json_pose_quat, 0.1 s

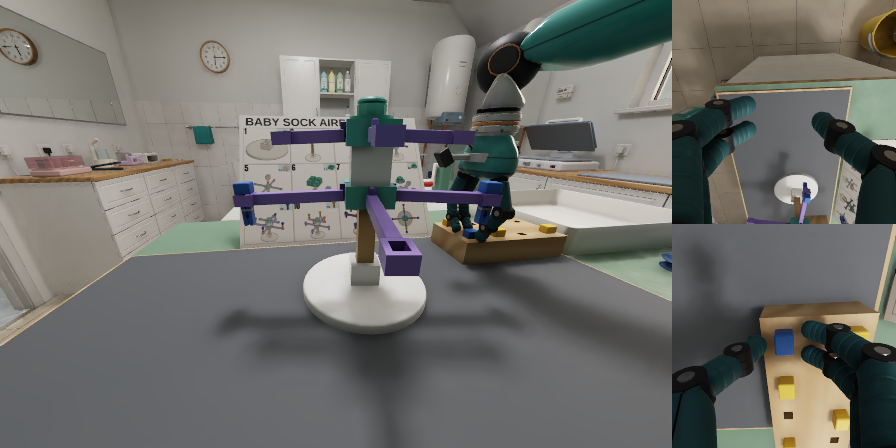R 519 -297 71, 0 0 -100, 100 1 0, 28, tips 0 -23 145, 12 22 146, -12 22 147. L 434 376 311, 0 0 -100, 100 -9 0, 46, tips 0 32 145, 12 -31 147, -12 -31 146. Base. Head -9 20. Camera 200 -14 209, 93 -14 -34, -15 -99 0
{"right": {"position": [0.519, -0.297, 0.071], "rotation": [0.002, -0.704, -0.710, 0.001], "gripper": 0.028, "thumb": [0.000, -0.023, 0.145], "index": [0.012, 0.022, 0.146], "middle": [-0.012, 0.022, 0.147]}, "left": {"position": [0.434, 0.376, 0.311], "rotation": [0.000, 0.738, 0.675, 0.002], "gripper": 0.046, "thumb": [0.000, 0.032, 0.145], "index": [0.012, -0.031, 0.147], "middle": [-0.012, -0.031, 0.146]}, "base": [0.000, 0.000, 0.000], "head": [-0.149, 0.351]}

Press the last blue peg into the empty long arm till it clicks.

{"right": {"position": [0.520, -0.297, 0.071], "gripper": 0.019, "thumb": [0.000, -0.019, 0.145], "index": [0.012, 0.018, 0.146], "middle": [-0.012, 0.017, 0.147]}, "left": {"thumb": [0.000, 0.033, 0.145]}}
